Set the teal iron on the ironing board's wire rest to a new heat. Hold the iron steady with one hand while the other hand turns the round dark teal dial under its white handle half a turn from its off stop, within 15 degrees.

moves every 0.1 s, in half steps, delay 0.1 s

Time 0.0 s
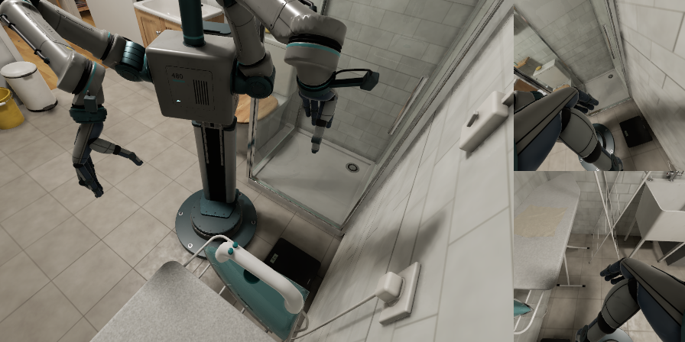C549 R428615339557581485428541444093t515490622i521603619m504605623r487605619l472601598e358551421 L544586354509597479460484410093t515510622i521397619m504395623r487394619l472398598e487532418

hold
Lt507496501i500497499m500499500
Lt534477501i501491496m500490498r500496499
Lt556447489i503477487m500481494r498486493l497496497
Lt551422469i505471479m500465482r497476485l494491493
Lt515414455i504474478m500470481r496471477l491485487
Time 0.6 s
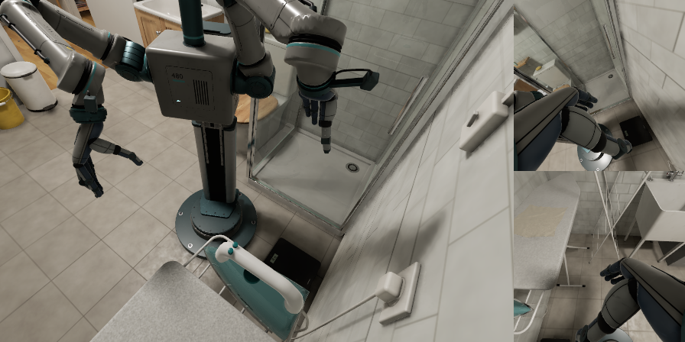C549 R428615339557581485428541444093t515490622i521603619m504605623r487605619l472601598e358551421 L543586354509597479460484410088t549489623i522386614m504385621r487389617l471398598e487532418

Lt485434461r497479481l492485485
Lt480466479i501497497m501491492r498493494l495494494
Lt487489495m501497497r499499498l498498498
Lt493502506i501508508m500522516r500508508l499501501
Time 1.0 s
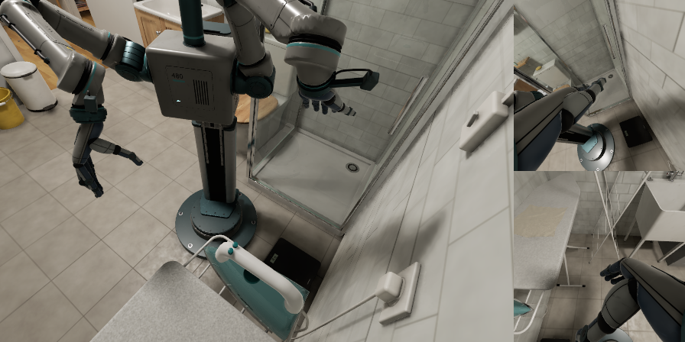C549 R428615339557581485428541444093t515490622i521603619m504605623r487605619l472601598e358551421 L543586354509597479460484410027t563400576i526361594m504355602r483361596l462381583e487532418

Lt491511514i503512511m500576520r503550522l502522515
Lt484518516i502522516m501607487r507596502l511562515
Lt478517512i502517512m501589457r508596471l518580490
Lt483512506i500511507m501543459r507560456l515564468
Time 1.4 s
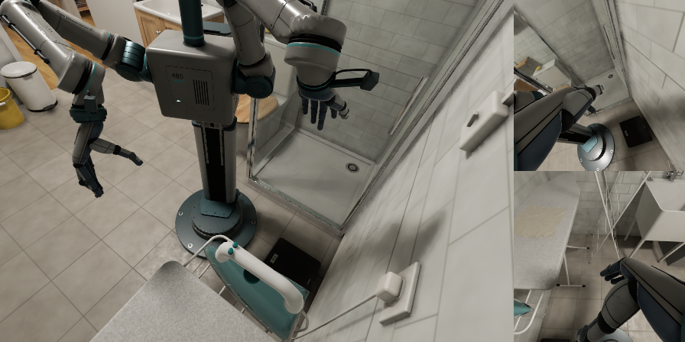C549 R428615339557581485428541444093t515490622i521603619m504605623r487605619l472601598e358551421 L543586354509597479460484410000t550409589i529375607m504427621r485413620l465407601e487532418

Lt490504501i500507504r503520467l512529469
Lt497503500m500503491r501505483
Rt500501500i500499500m500499500r500499500l500499500 Lt500503500m500501493r500502490l502502493
R504500496t500512500i500489503m500488500r500488500l500492504 L504506494498504498500t500503501r500500496l501501497
